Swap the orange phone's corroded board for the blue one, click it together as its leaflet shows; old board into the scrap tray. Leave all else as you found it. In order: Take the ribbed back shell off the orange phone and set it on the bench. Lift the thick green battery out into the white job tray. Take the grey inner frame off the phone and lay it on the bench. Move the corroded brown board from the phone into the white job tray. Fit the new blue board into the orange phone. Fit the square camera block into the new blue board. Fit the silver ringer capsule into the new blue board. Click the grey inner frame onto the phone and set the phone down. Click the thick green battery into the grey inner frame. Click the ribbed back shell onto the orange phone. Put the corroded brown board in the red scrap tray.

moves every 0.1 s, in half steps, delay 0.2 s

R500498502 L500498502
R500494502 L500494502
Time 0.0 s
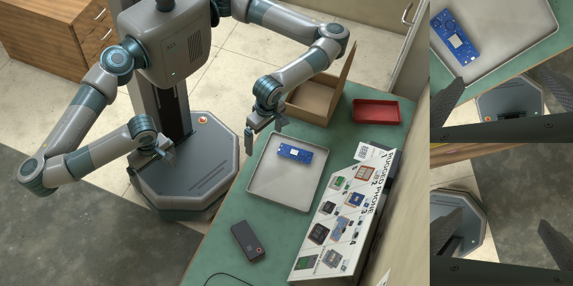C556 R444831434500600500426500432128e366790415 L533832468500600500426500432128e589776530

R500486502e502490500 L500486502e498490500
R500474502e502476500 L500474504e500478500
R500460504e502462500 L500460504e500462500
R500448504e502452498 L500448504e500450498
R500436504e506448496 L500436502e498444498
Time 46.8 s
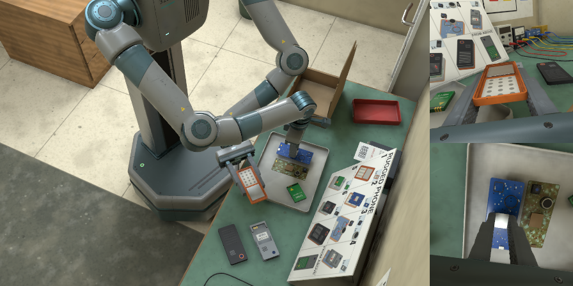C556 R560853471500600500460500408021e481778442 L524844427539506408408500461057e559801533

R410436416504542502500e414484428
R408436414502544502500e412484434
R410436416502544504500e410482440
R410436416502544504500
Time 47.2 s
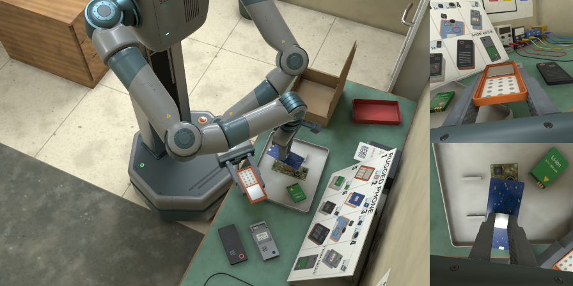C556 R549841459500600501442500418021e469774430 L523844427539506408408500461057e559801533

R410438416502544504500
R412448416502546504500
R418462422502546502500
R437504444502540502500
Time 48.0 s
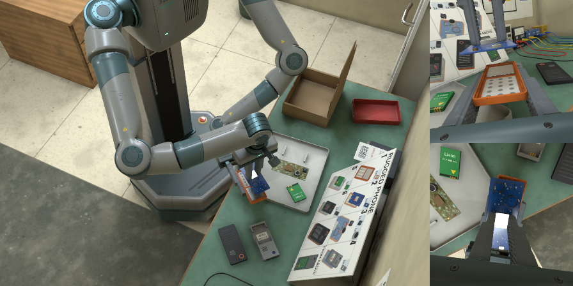C556 R522829433498600504410500457021e440770415 L523844427539506408408500461057e559801533

hold
hold
hold
hold
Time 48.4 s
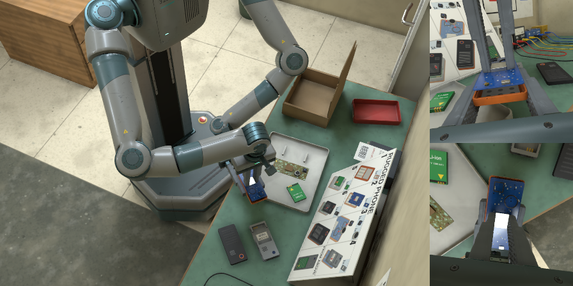C556 R521837433498600504408499461021e439773416 L523844427539506408408500461057e559801533

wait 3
R502496504
hold
hold
R500498502
hold
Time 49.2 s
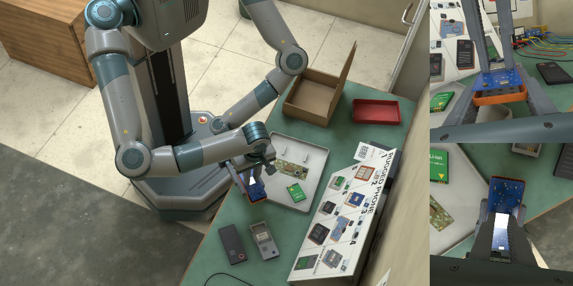C556 R521837433498600504408499461021e439773416 L523844427539506408408500461057e559801533

hold
R498504500502502500500
R498508500
R498510500
R500508502
R500510504
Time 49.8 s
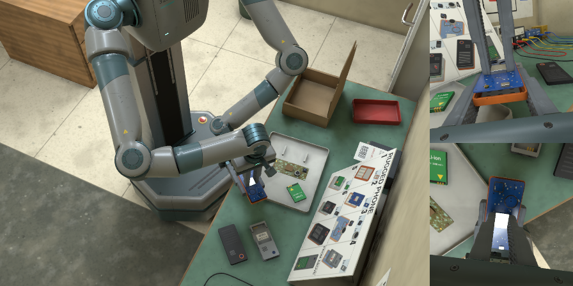C556 R521838433498600505408500462021e439774416 L523844427539506408408500461057e559801533

R500510504
hold
R500504502
hold
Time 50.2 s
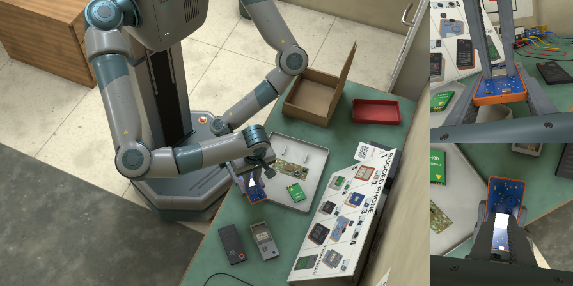C556 R521840433498600505408500462021e439775416 L523844427539506408408500461057e559801533

hold
R498500502500500500510
R498500502500500500507
hold
hold
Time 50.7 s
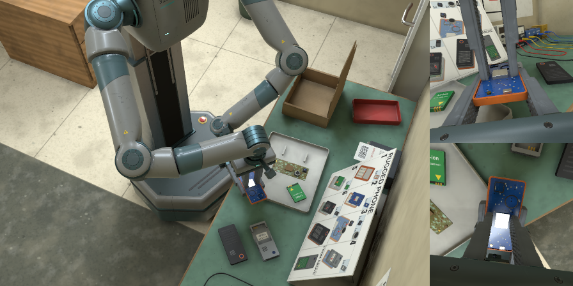C556 R521840433498600505408500462031e438775416 L523844427539506408408500461057e559801533

R500488502
R500464500500498500500
R508440502498490498500
R518430506498478498500
R538448517498468498500e546478503
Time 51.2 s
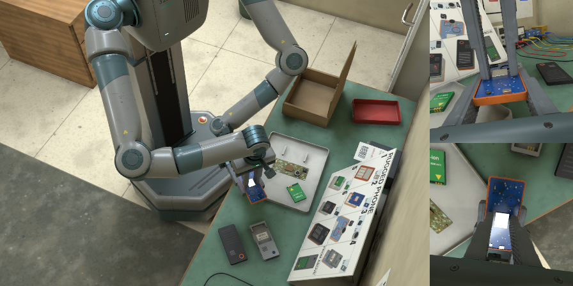C556 R521839432498600505408500462028e438774416 L523844427539506408408500461057e559801533

R563478528498462498500
R583510540498460500492
R597528545498458498500
R601540549498458498500
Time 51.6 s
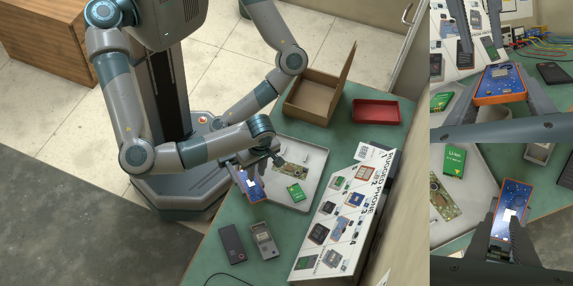C556 R526830434499600504415501447028e444770416 L523844427539506408408500461057e559801533

R603542549496458496500
R603544549496458498500
R605544549496458496500
R605546549496458496500
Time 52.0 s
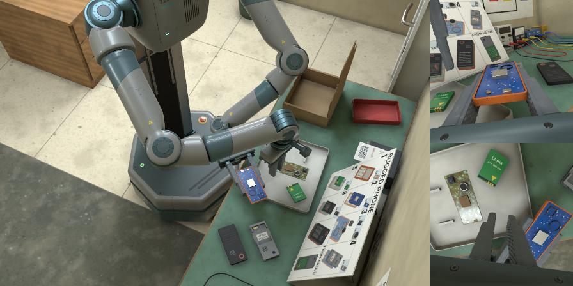C556 R543836442498600503431501428020e461770423 L523844427539506408408500461057e559801533

R603546549498458496500
R587546542498464496500
R563548530498476498500
R534542517498486498500
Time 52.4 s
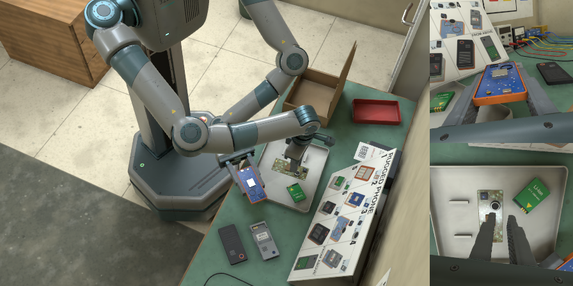C556 R561844450499600501451500413020e478771435 L523844427539506408408500461057e559801533

R514526506
hold
hold
R498498502
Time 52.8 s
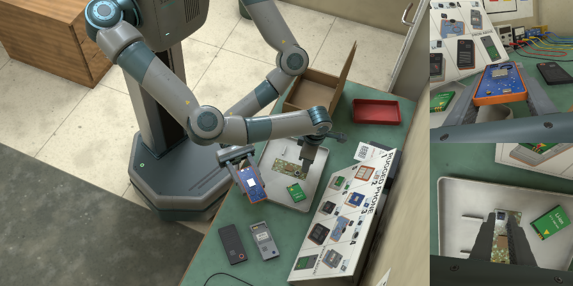C556 R570852454499600500461500408020e486772444 L523844427539506408408500461057e559801533

hold
hold
hold
hold
R496498500
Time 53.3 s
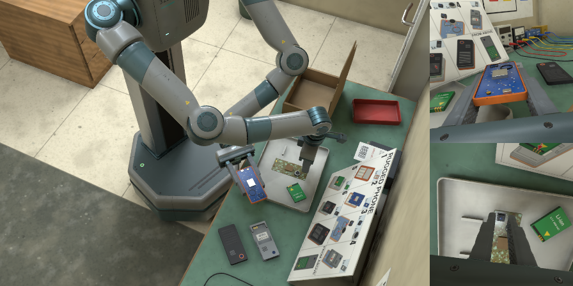C556 R570852454500600500461500408020e486772444 L523844427539506408408500461057e559801533

hold
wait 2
R498508502
R500520502
R500528502
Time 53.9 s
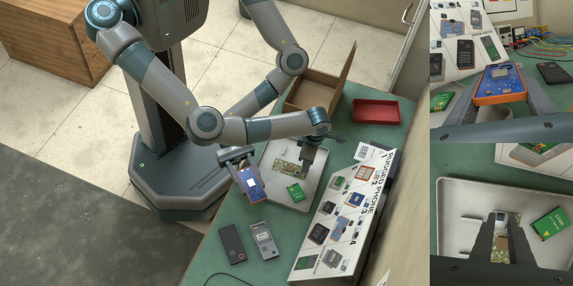C556 R570852453500600500461500408020e486772443 L523844427539506408408500461057e559801533

R500526504500500498500
R498516502e500516510
hold
hold
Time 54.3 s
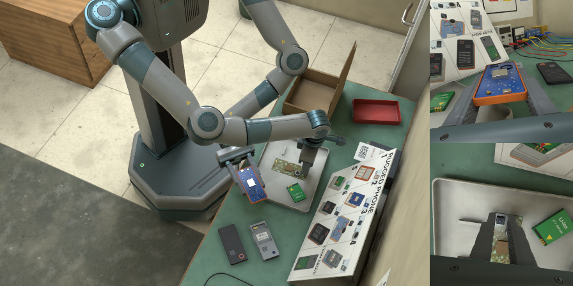C556 R570856454500600500461500408020e486774445 L523844427539506408408500461057e559801533

hold
R498498502
R498498502498500500489
hold
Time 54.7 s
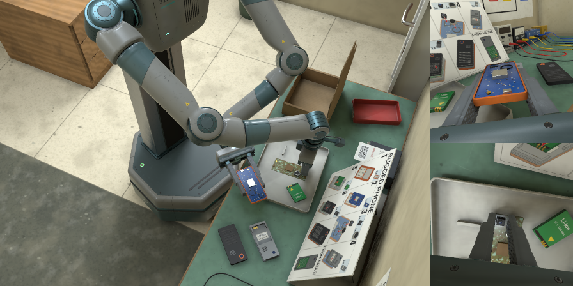C556 R570857454500600500461500408020e486776445 L523844427539506408408500461057e559801533

hold
hold
R500494502500502500497
R500470502
R498440502500506500500
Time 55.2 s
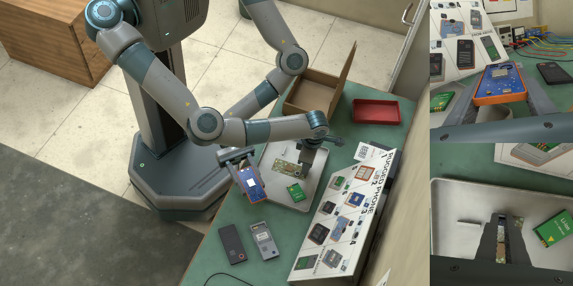C556 R570857454500600499461500408011e486776445 L523844427539506408408500461057e559801533

R492412496502516500500
R482402490502530502500
R461414473504540502500
R439434454502544502500
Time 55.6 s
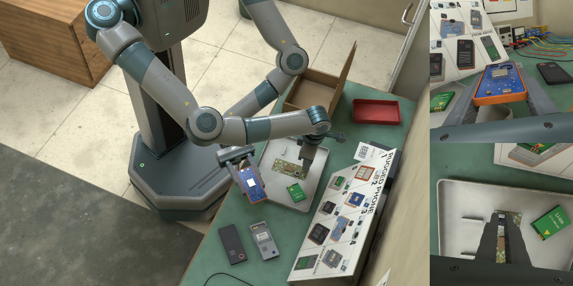C556 R570849454500600500458500409011e485772443 L523844427539506408408500461057e559801533

R418456436502544502500e426500436
R406468425504544502500
R400476421504544502500
R398480419504544502500
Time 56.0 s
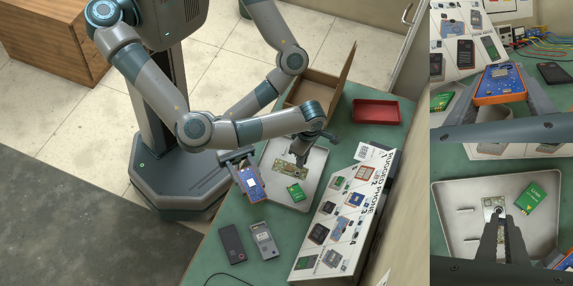C556 R561837447500600501437500422011e477768433 L523844427539506408408500461057e559801533

R398482419502544504500
R398486421502544504500
R406496427502540504500
R418510438502536502500e425514474
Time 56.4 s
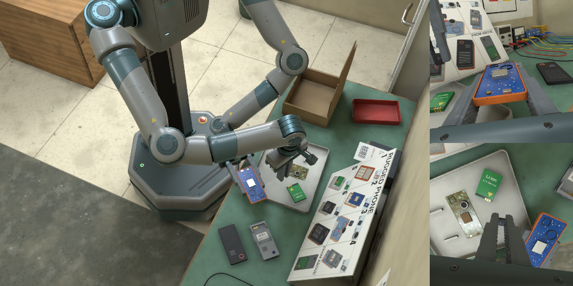C556 R544833433499600503419501441011e460769422 L523844427539506408408500461057e559801533

R447524461502524502500
R474530483
R492524500
hold
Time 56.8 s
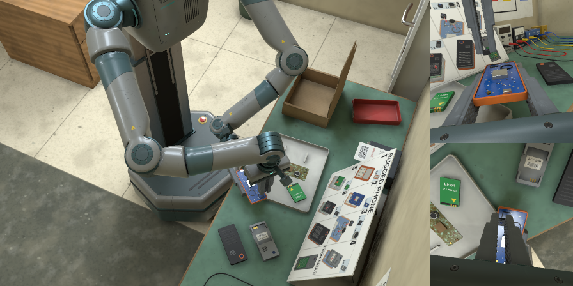C556 R530834421499600504408501461011e445770416 L523844427539506408408500461057e559801533

R500502504
hold
hold
hold
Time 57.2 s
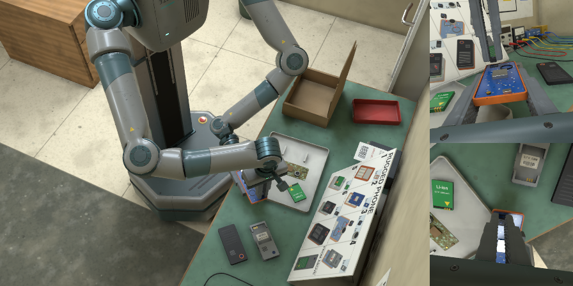C556 R529838421499600505408501462011e445772417 L523844427539506408408500461057e559801533

hold
R502498504
hold
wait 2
R500500502
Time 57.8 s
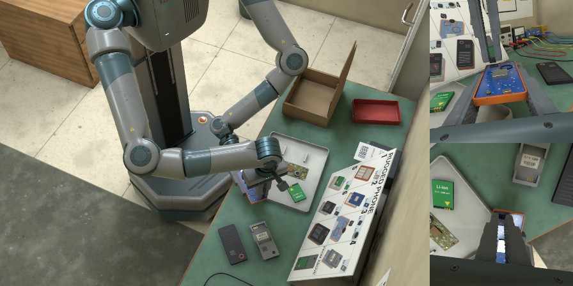C556 R529838421499600505408500462011e445772417 L523844427539506408408500461057e559801533

R500504500
R500506500
R498506502
R498508502
R498508504
R500506502
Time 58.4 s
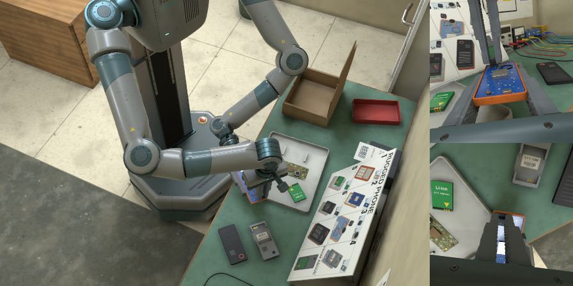C556 R529839421499600505408501462011e445772417 L523844427539506408408500461057e559801533

hold
R500500502
hold
hold
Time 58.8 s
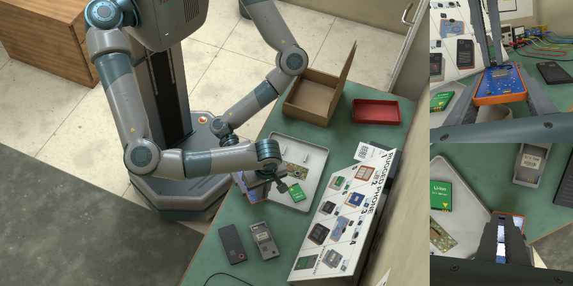C556 R529840421498600505408500462011e445773417 L523844427539506408408500461057e559801533

R500500502500500500507
hold
hold
hold
R500482502
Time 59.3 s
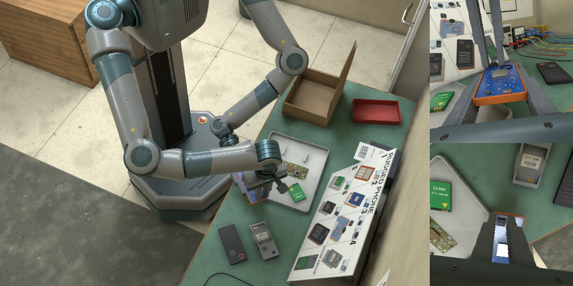C556 R529841421498600505408500462018e445773417 L523844427539506408408500461057e559801533

R500454502500496500500
R506432506498488500500
R518432514498474498500
R535456533498462498500
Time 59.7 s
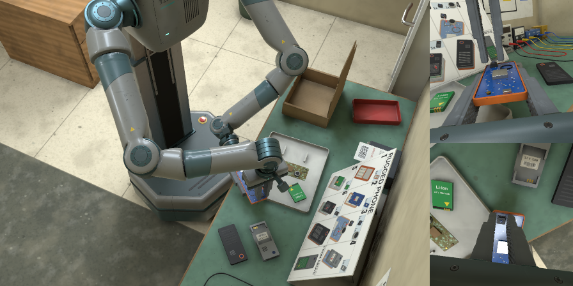C556 R529837420498600505408500461018e445772417 L523844427539506408408500461057e559801533

R553492551498454498500
R568522566498452498508
R576542574498452498500
R580550578496452498500
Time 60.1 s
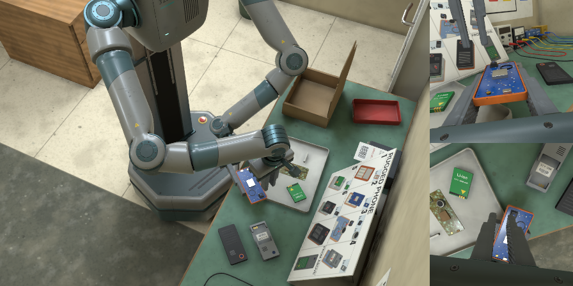C556 R535831426499600503419501442018e450767417 L523844427539506408408500461057e559801533

R580552580496452498500
R580552582496452498500e584524564
R580554580498452496500
R570556572498458496500
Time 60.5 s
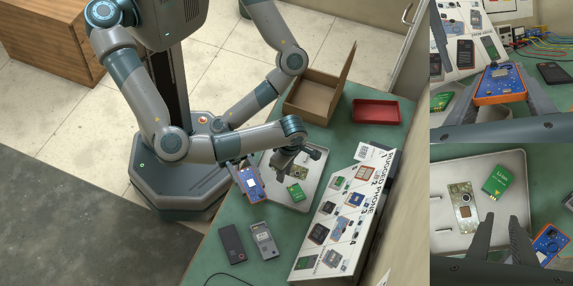C556 R549839439499600501439500421026e464769424 L523844427539506408408500461057e559801533

R553556553498470498500
R531546533498482498500
R514528516
hold
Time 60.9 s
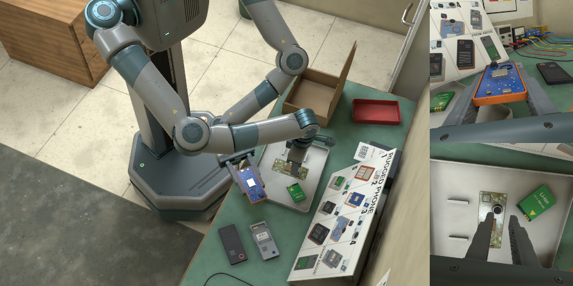C556 R561849450499600500459500409026e476773435 L523844427539506408408500461057e559801533

hold
hold
hold
hold
